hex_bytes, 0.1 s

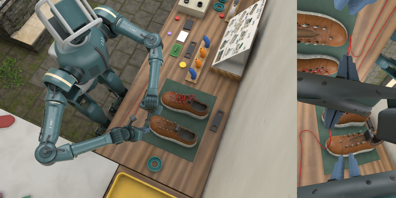R -39 1230 402, 62 69 38, 78 -46 -43, 13. L -13 1234 509, -2 98 20, -90 -10 42, 2. Base. Camera 1392, -2 90 43, 100 2 0

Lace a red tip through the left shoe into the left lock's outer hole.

89579D8A978D85D7EDE238197A083C800800800FFD800800800
